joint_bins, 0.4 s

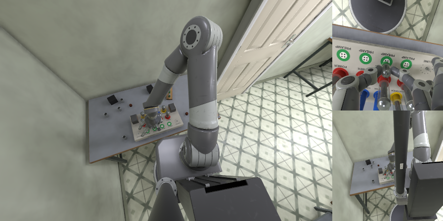R joints 8 42 43 141 -84 29 -13, 329 192 912, -2 4 -100, -30 95 4, 15, tips 0 -23 175, 30 106 171, 0 15 178, -30 105 171. Torso joints 877. Camera 5 147 1728, 48 -8 -87, -16 -99 0

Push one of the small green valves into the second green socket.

126 129 126 128 124 127 132 1 128 128 128 128 128 128 128 128 128 128 128 128 128
